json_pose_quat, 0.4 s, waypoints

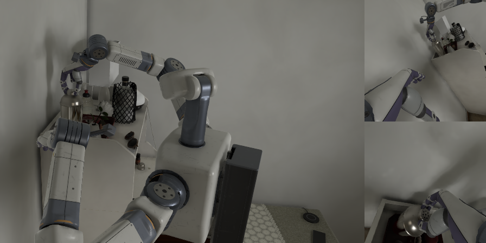R 608 -242 564, 3 0 -100, 99 -14 3, 27, tips 15 27 124, 24 67 125, 6 70 125, -10 42 56, -22 42 51. L 361 198 533, 20 -25 -95, -73 60 -32, 96, tips 15 12 123, 21 -106 124, 4 -106 125, -13 -107 122, -28 -104 102. Base. Camera -154 961 1039, 23 -90 -37, -95 -28 11
{"right": {"position": [0.608, -0.242, 0.564], "rotation": [0.012, 0.753, 0.657, 0.010], "gripper": 0.027, "thumb": [0.015, 0.027, 0.124], "index": [0.024, 0.067, 0.125], "middle": [0.006, 0.070, 0.125], "ring": [-0.010, 0.042, 0.056], "little": [-0.022, 0.042, 0.051]}, "left": {"position": [0.361, 0.198, 0.533], "rotation": [0.039, -0.417, 0.894, -0.159], "gripper": 0.096, "thumb": [0.015, 0.012, 0.123], "index": [0.021, -0.106, 0.124], "middle": [0.004, -0.106, 0.125], "ring": [-0.013, -0.107, 0.122], "little": [-0.028, -0.104, 0.102]}, "base": [0.000, 0.000, 0.000]}

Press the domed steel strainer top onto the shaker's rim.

{"right": {"position": [0.607, -0.242, 0.567], "gripper": 0.012, "thumb": [0.017, 0.046, 0.118], "index": [0.022, 0.056, 0.122], "middle": [0.006, 0.062, 0.122], "ring": [-0.011, 0.042, 0.056], "little": [-0.021, 0.041, 0.051]}, "left": {"position": [0.359, 0.199, 0.532], "rotation": [0.040, -0.417, 0.894, -0.160]}}
